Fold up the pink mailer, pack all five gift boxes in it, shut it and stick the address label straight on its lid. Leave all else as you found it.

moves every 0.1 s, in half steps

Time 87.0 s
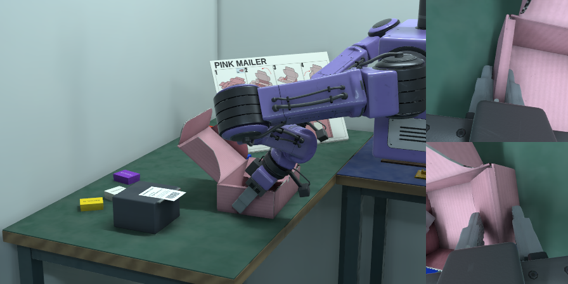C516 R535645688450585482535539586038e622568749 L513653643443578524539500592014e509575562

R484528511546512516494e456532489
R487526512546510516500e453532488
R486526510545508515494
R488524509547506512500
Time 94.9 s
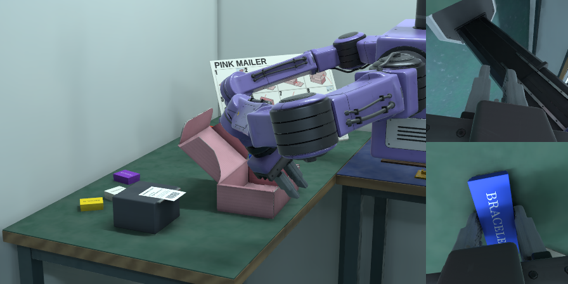C516 R516655736500600500414500550043e596575740 L543629604555580523563442552020e532568511

R500500500500500500500
hold
hold
R500454500
R498408501
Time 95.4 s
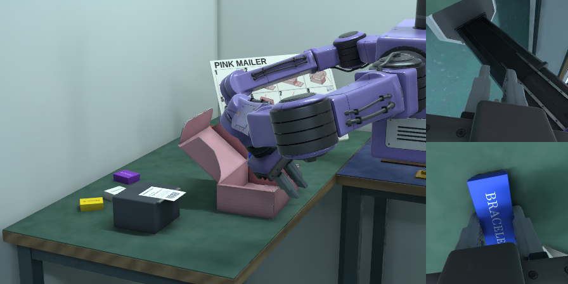C516 R516652736500600500414500551039e596575740 L543629604555580523563442552020e532568511

R498370501e516448514
R499360498e513448511
R501356498e513448509
R501356498 Le500502500
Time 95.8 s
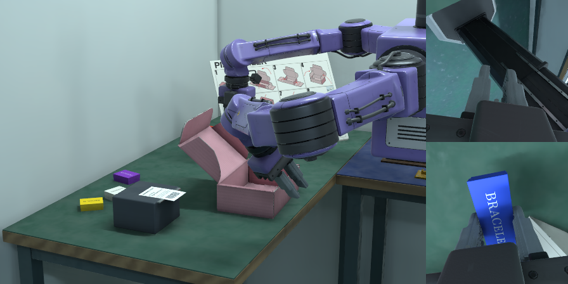C516 R516630736500600500414500551039e599566742 L543629604555580523563442552020e532568511

R503358497500502500500
R510364491498508501500
R524388475500520500500 L500498500
R539420460499532498500
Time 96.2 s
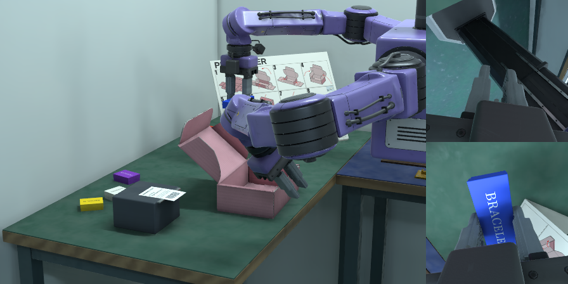C516 R518609734499600500417499556039e601557743 L543629604555580523563442552020e532568511

R550454449499542498500
R554474446499548498500
R555486444498548499500
R555490442498548499500
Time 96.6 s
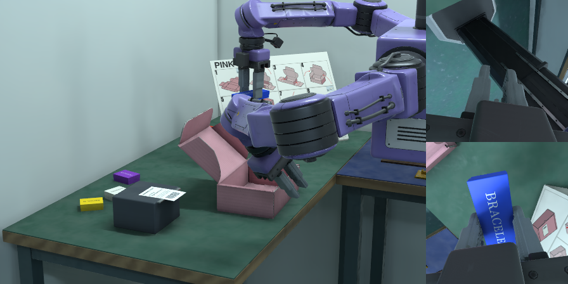C516 R526604725499600500434499575039e608552744 L543629604555580523563442552020e532568511

R555492442498548499500e536486509
R555490442499550498500e533486508
R555492444499550498500e531488506
R555492442499550498500
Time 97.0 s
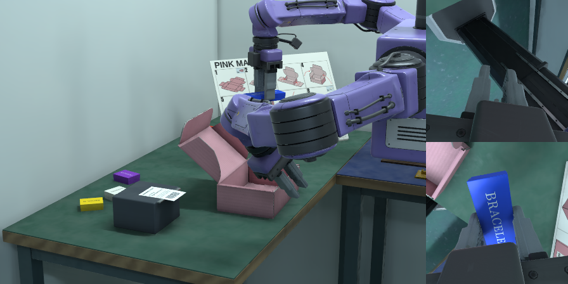C516 R535603716500600500457500590039e613549746 L543629604555580523563442552020e532568511

R552496440499548498500
R545502438499548498500
R532514433498548501500
R514530428498550501500
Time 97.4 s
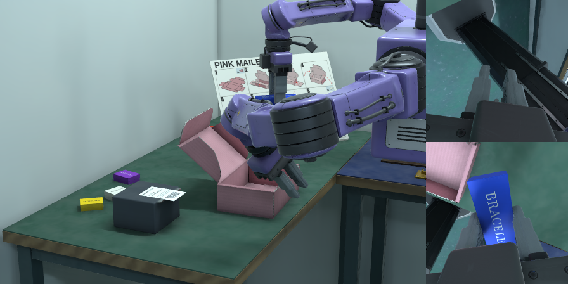C516 R542604706500600500483500599039e616546746 L543629604555580523563442552020e532568511

R493552421498550501500e453496486
R476566413500548500500e428502478
R467578409500548500500
R465582408500548500500
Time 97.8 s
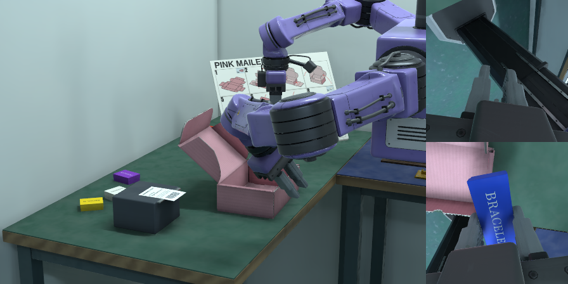C516 R538615692501600501512499599039e606546742 L543629604555580523563442552020e532568511

R463586411498548501500
R464590414499544502500e413520455
R473604431499536502500e425538462
R481618451499526502500e437552467
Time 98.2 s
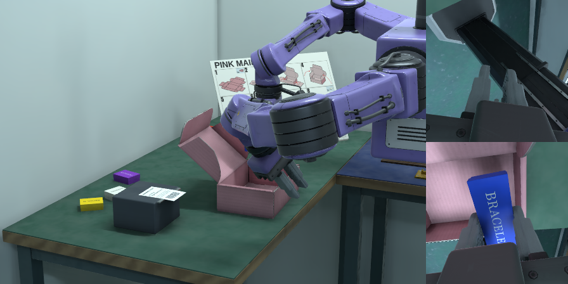C516 R533630679501600501535499594039e591548735 L543629604555580523563442552020e532568511

R488628472e455564479
R494626487e470568488
R499610496e479562491
R502586499e486548494
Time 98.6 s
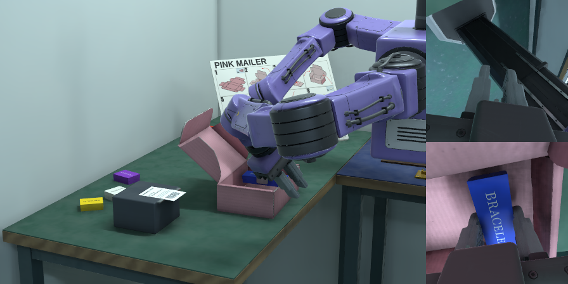C516 R532649676500600500539500592039e584558732 L543629604555580523563442552020e532568511

R502552499e493530496 Le501504502
R501526502
hold
hold
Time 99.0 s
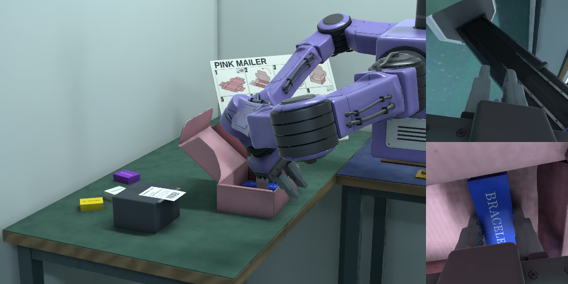C516 R532654676500600500539500592039e583562732 L543629604555580523563442552020e532569511

R500500500
hold
R500500500500500500510
hold
hold
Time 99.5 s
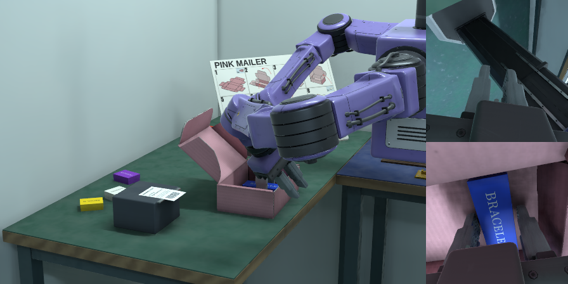C516 R532654676500600500539500592049e583562732 L543629604555580523563442552020e532569511

hold
R500476500
R500434500
R499392504502498499500e519440509
R499370513503494495500e526432512
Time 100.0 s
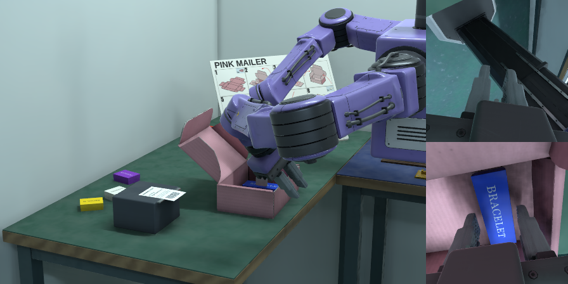C516 R532649677500600500539500592049e585557732 L543629604555580523563442552020e532569511

R502378529506484490500e525440508
R503404549507474481500e521458507
R503436565510466476500
R502460574511462472500
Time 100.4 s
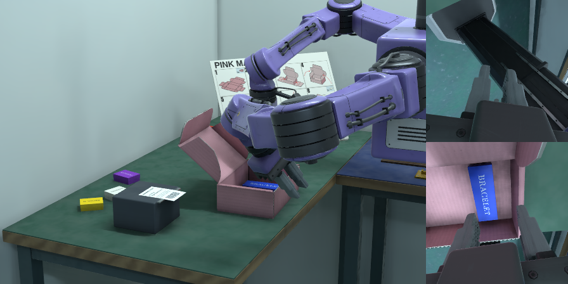C516 R532629683507600504528494596049e589549734 L543629604555580523563442552020e532569511

R503474578511458472515
R503480578511458472500
R503482580511458472500e495498495
R501484581511460472500e493504496
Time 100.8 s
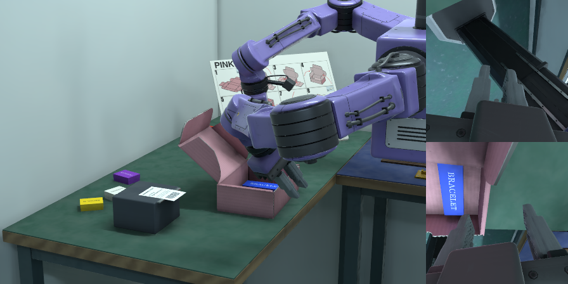C516 R533625696520597513503486599064e589548733 L543629604555580523563442552020e532569511

R502484582511460472500
R499484581511460472500
R501484581512458474500
R499482581512458474500
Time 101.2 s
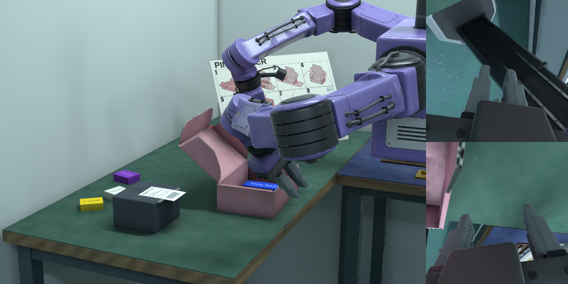C516 R533623709531592524478483596064e588548733 L543629604555580523563442552020e532569511

R499482581514458474500e495502495
R499482581514460474500e493506496
R499482579511460472500e496510499
R499482581511460472500
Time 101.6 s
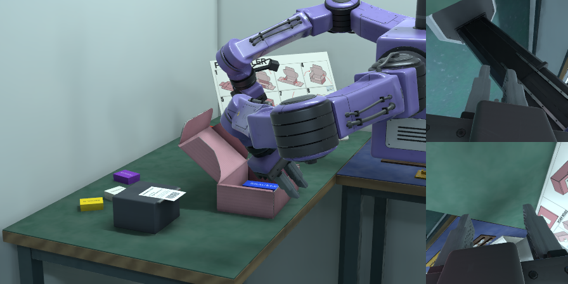C516 R533620722537585537454482587064e587548732 L543629604555580523563442552020e532569511

R497482582512460474500
R497482580512458474500
R497480580512460474500
R497480580512458474500
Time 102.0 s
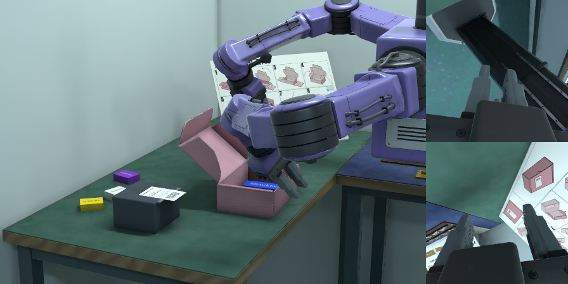C516 R532617734539578549435485575064e587549733 L543629604555580523563442552020e532569511

R497482580514460474500e512520513
R495482580512458474500e515522517
R495482580512460474500e514510513
R493480581512460474500e516510514
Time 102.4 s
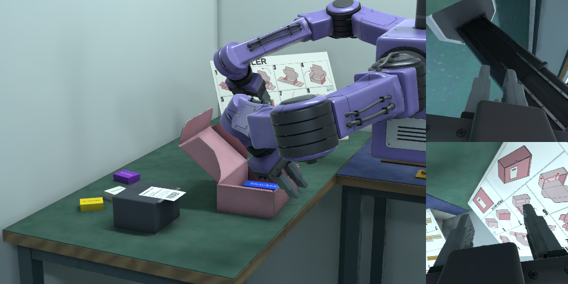C516 R531614748536568564416493554064e589552735 L543629604555580523563442552020e532569511

R495484566511466478500
R496490540
R499494519
hold
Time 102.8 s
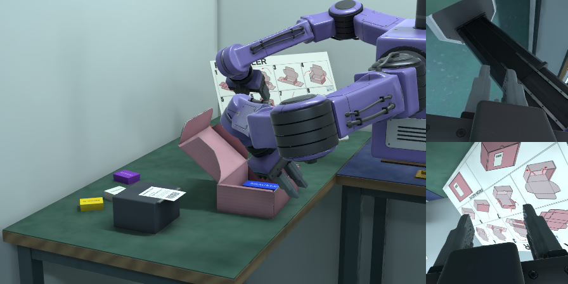C516 R531612757532562572409500541064e591553736 L543629604555580523563442552020e532569511

hold
hold
hold
R499500498e493474489
Re485448477
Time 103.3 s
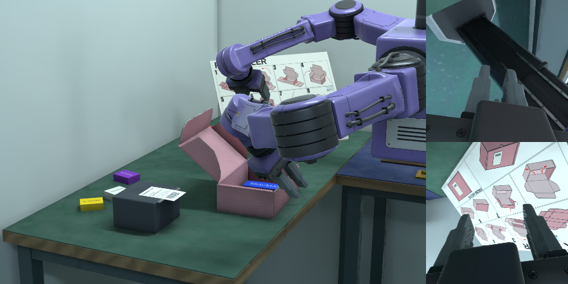C516 R531612757532562572409500541064e591553736 L543629604555580523563442552020e532569511

Re477426463
Re475420453
R500498500500500500500e472420443
Re472424437
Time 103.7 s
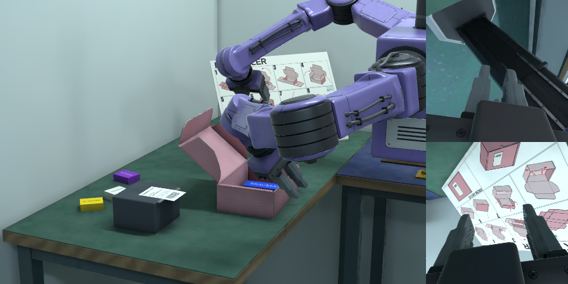C516 R531612757532561572409500541064e587541729 L543629604555580523563442552020e532569511

Re470428427
Re467434418
R500498500e465442410
Re464450404
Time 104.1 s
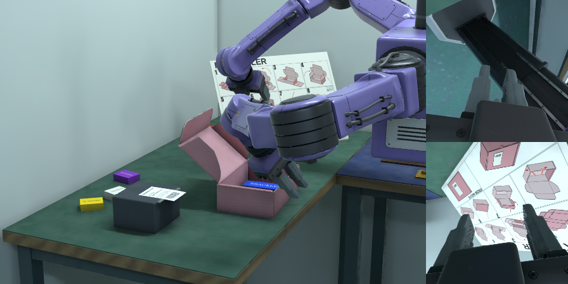C516 R531612757532561572409500541064e582530717 L543629604555580523563442552020e532569511

Re462462400
Re470474413
hold
R500498500
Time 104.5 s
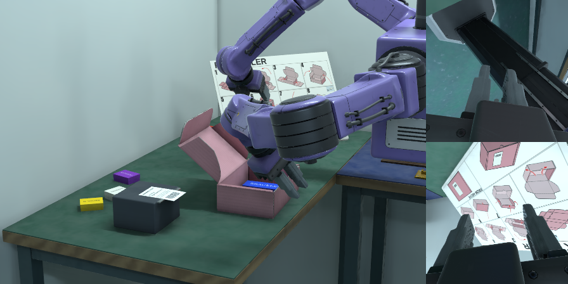C516 R531612757532561572409500541064e576525703 L543629604555580523563442552020e532569511

hold
hold
hold
hold
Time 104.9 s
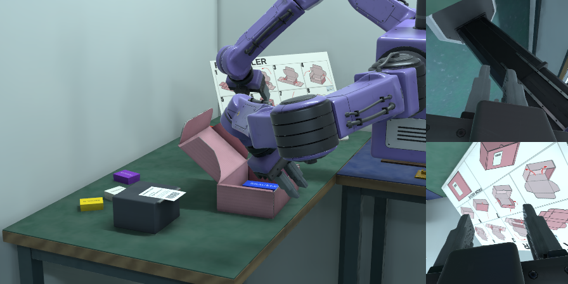C516 R531612757532561572409500541064e576524702 L543629604555580523563442552020e532569511

B502500500
B510500500
B523500500
B537500500
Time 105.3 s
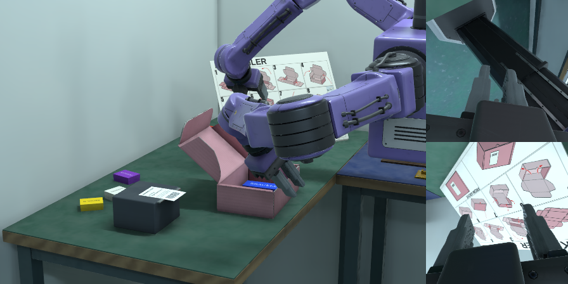C516 R528611758532561572409499541064e572524704 L541628606555580523563442552020e528569513

B549500499
B558500499
B563500499
B564500500
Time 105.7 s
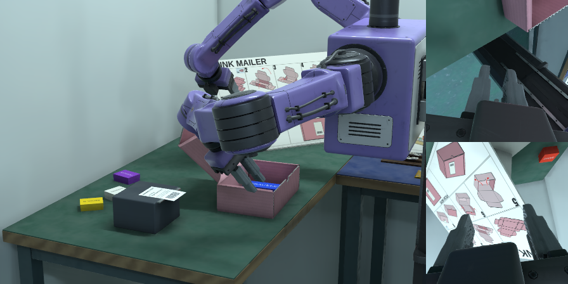C516 R509612767532561572409500541064e552524713 L521629614555580523563442552020e507569523

B561500500
B555500500
B547500499
B536500499
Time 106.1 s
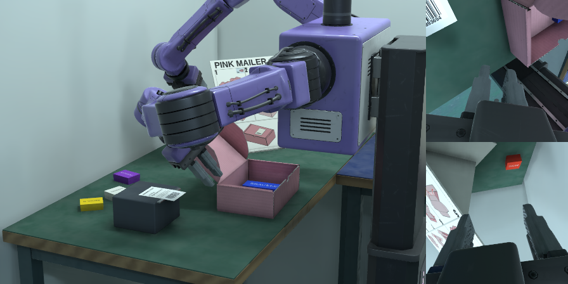C516 R484612778533561572409500541064e530524723 L497629625555580523563442552020e485569532

B522500500
hold
hold
hold
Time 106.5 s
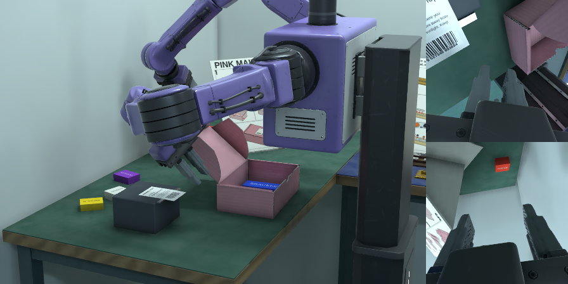C516 R480612780533561572409500542064e525525725 L492629628555580523563442552020e480569535

hold
hold
R502528531
R513550556502500499500
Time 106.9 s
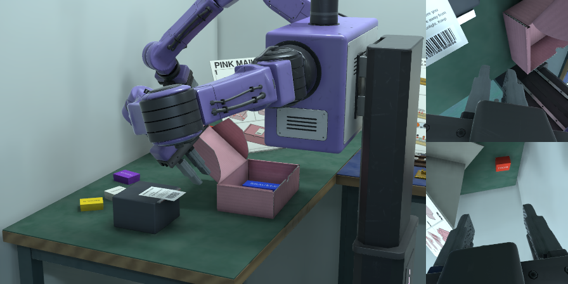C516 R480612781533561572409500541064e525525726 L492629628555580523563442552020e480569534

R523570579
R524580587502500499500
R523582591501500498500
R520582590
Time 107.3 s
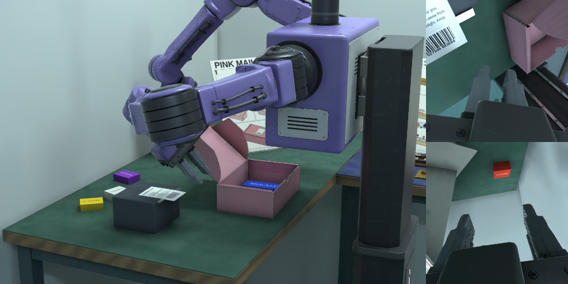C516 R484624794533560572409500542064e523534732 L492629627555580523563442552020e480569534

R520580588502500499500e494576547
R522580587502500499497e499582548
R522574581502500499500
R520566573502500499500
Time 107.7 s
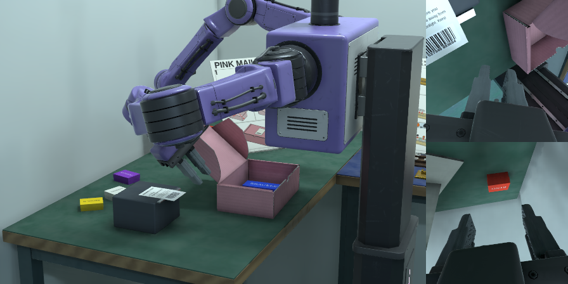C516 R487637808535560572410501543061e522547740 L492629627555580523563442552020e480569534

R512544551
hold
hold
hold
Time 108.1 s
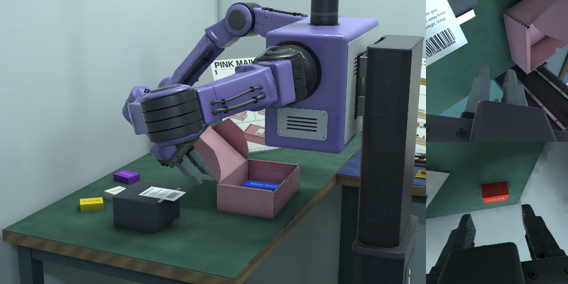C516 R489643815535559573410501543061e522553742 L492629628555580523563442552020e480569534

hold
hold
hold
hold
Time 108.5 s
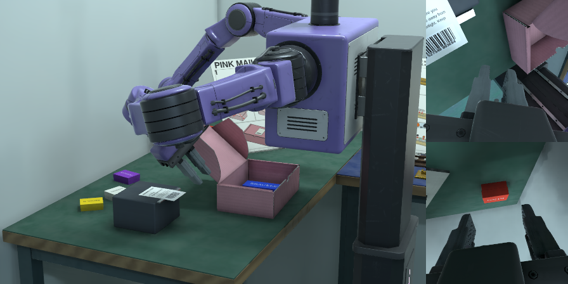C516 R489643815534559573409500542061e522553742 L492629628555580523563442552020e480569534

hold
R511520518502500499500
R522538535
R530550548
R526548551
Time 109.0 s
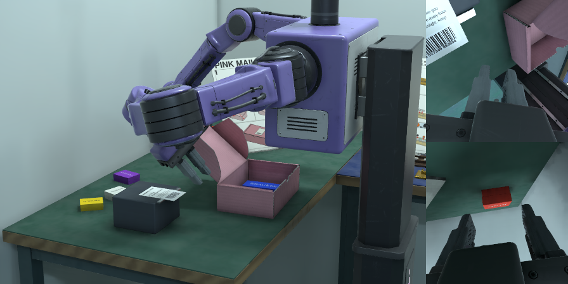C516 R491647819535558573410500543061e523558744 L492629627555580523563442552020e480569534

R522538544
R518530535
hold
hold
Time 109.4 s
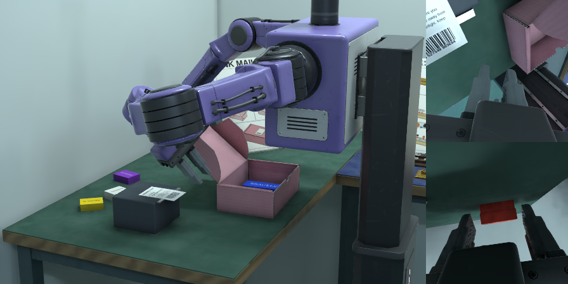C516 R494653825535558573410500543061e524565746 L492629627555580523563442552020e480569534

R501502504
hold
R500500500500500500473
R500500500
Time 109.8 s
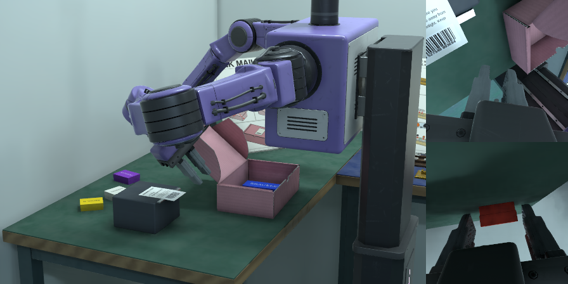C516 R494653825535558573409500542061e525565746 L492629627555580523563442552020e480569534

hold
hold
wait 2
Re508500508
Re523502525
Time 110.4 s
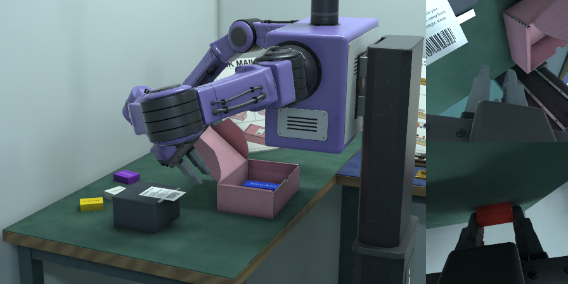C516 R494653825535558573409500542039e525565747 L492629627555580523563442552020e480569534

Re532504533
Re535508538 Le502506499
Re537514536
Re539518535
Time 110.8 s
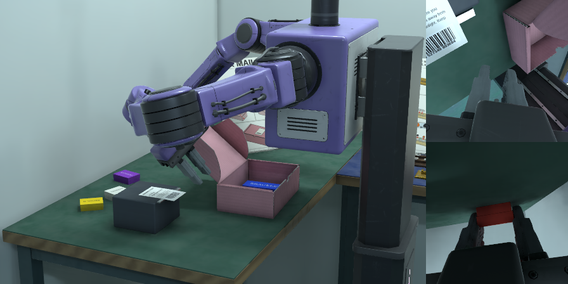C516 R494653825535558574409500542039e530566752 L492629627555580523563442552020e481570534

Re538520531
Re537524529
Re538526527
R500498500e538528525
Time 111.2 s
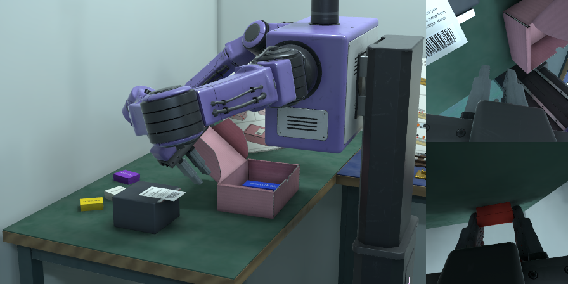C516 R494653825535558573409500542039e536570757 L492629627555580523563442552020e481570534

R494472479e533498524
R485436452501500502500e527462524
R473414422
R466410399
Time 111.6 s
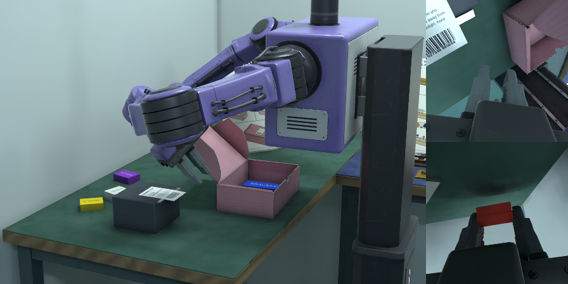C516 R492646819534559574409499542039e541566761 L492629628555580523563442552020e481570534

R463420386
R461428378e481448482
R460434376e472452474
R460434376e469454469
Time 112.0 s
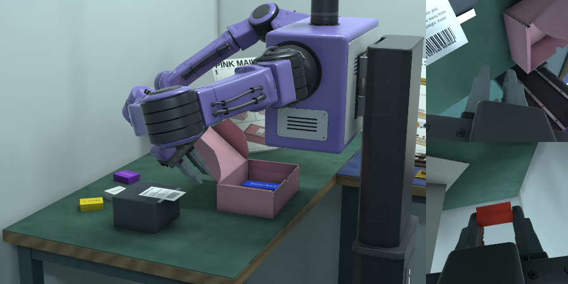C516 R486633800533559574409499542039e539557759 L492629627555580523563442552020e481570534

R463436373e463454462
R467436372e461452457
R490442370e473446462
R517448373498502499500
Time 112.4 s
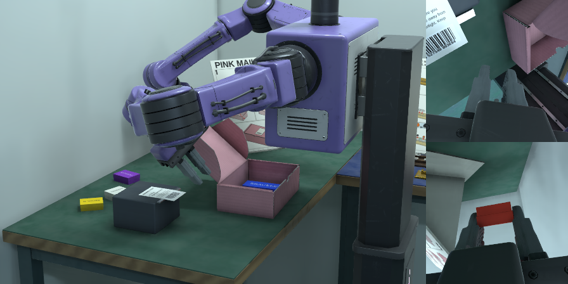C516 R480623780533559574409499542039e534549753 L492629627555580523563442552020e481570534

R555460383
R588470395498502499500
R607478405498502499500e531432494
R616482408e536436494
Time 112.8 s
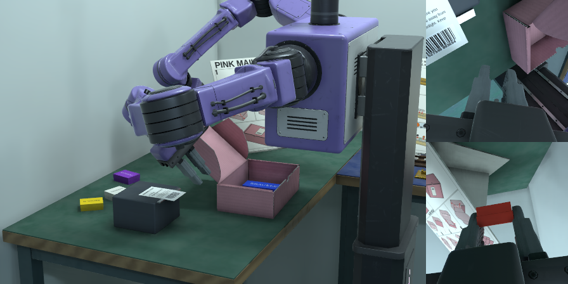C516 R491617762532560573409499541039e536537751 L492629627555580523563442552020e481570534

R619484412498504499500e533442491
R619486412e529442486
R621486411498504499500e524444481
R621486411e517446472
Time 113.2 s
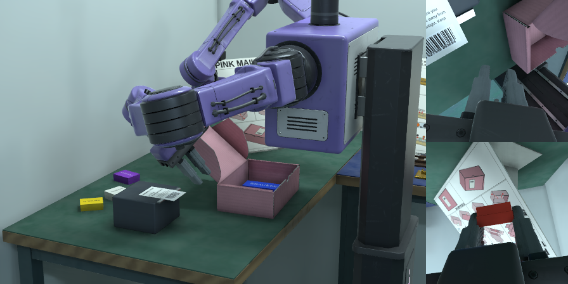C516 R509615747532561573409499541039e541528749 L492629627555580523563442552020e481570534

R615488406498502499500e508450467
R608492400e494456454
R590498388e469468438
R570506375499502498500e444478418
